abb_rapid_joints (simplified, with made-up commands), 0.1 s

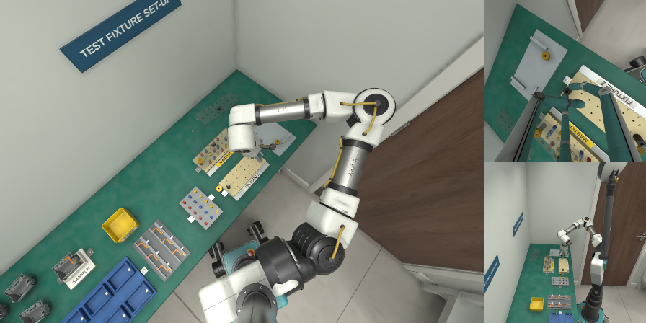R joints 127 49 -117 121 -93 92 130, 466 -247 82, 16 -34 -93, -43 82 -37, 30, tips 0 37 173, 12 7 201, -11 7 200. Torso joints 241. Base. Camera 152 -31 938, 33 -15 -93, -42 -91 0
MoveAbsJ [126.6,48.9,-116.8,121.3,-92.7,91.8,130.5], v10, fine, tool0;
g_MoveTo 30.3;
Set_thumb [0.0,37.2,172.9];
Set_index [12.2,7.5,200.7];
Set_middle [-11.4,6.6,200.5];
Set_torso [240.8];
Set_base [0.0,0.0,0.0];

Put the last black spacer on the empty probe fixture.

MoveAbsJ [125.0,48.6,-117.4,121.5,-94.4,90.9,131.5], v80, fine, tool0;
g_MoveTo 14.7;
Set_thumb [0.0,37.3,172.9];
Set_index [3.4,6.0,198.4];
Set_middle [-2.7,6.3,198.2];
Set_base [0.0,0.1,0.0];
